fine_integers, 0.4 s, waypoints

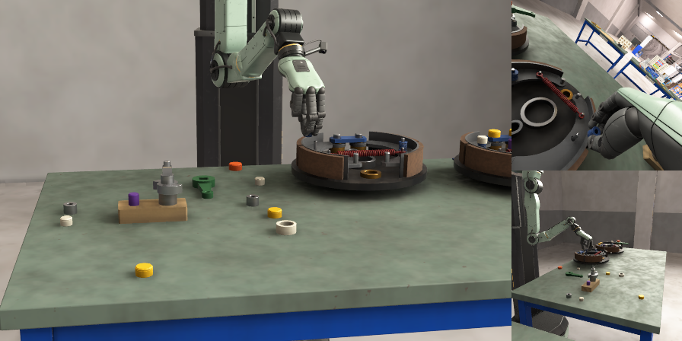R 437 205 960, 1 -1 -100, 93 36 0, 11, tips 19 40 148, 31 70 150, 8 70 149, -13 51 68. Base. Camera 2291 193 1349, -96 -6 -26, -6 100 0
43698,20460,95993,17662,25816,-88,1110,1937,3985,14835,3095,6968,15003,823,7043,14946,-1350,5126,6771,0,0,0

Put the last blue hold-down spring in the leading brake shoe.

42189,22278,95195,17529,26108,-15,0,2137,5185,14535,2929,6188,14726,785,6482,14762,-1345,5044,6819,0,-2,1
